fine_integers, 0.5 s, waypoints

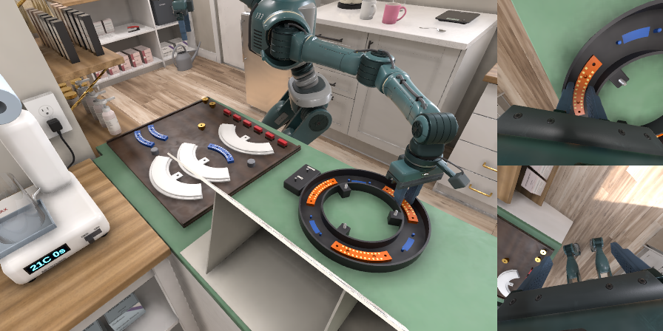R 416 -28 233, 0 0 -100, 0 -100 0, 110. L -179 747 19, 0 2 -100, 98 22 0, 25. Base. Camera 192 1206 559, 1 -76 -65, -100 4 -5
41553,-2835,23330,-31404,9,-1,11000,-17940,74668,1912,-19568,-24441,-199,2472,0,0,0

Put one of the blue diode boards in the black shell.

41552,-2828,23331,-31401,5,0,11000,-16960,74130,5412,-19686,-24352,-71,2472,-58,34,1
